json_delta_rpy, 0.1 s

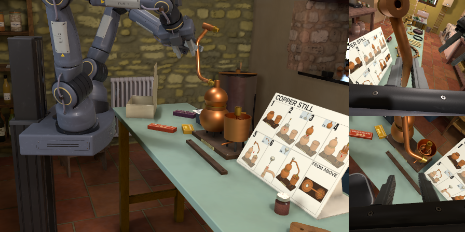R 453 -222 428, 37 56 -74, 92 -32 22, 40. L 510 -76 433, 46 -87 -15, -85 -48 20, 15. Base. Camera 355 -1439 546, 5 96 -27, 100 -5 3

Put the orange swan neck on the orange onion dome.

{"right": {"position": {"x": 0.2, "y": -1.7, "z": -0.4}}, "left": {"position": {"x": 0.2, "y": -1.7, "z": -0.2}, "grip": 0.00}, "base": {"forward": 4.0, "left": -15.9, "turn_left": 2.3}}
